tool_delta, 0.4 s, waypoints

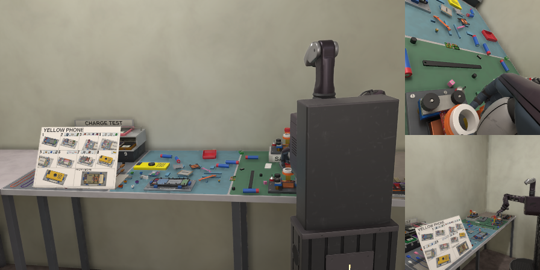R 316 579 1561, -3 100 0, -49 -1 87, 25, tips 12 12 105, 12 64 106, 5 36 62, -8 34 54, -18 33 49. Base. Camera 669, -1 26 97, 100 5 0

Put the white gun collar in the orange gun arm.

R500500501500500500510t500492500i500509500m500500500r500500499l500500500 B500500500
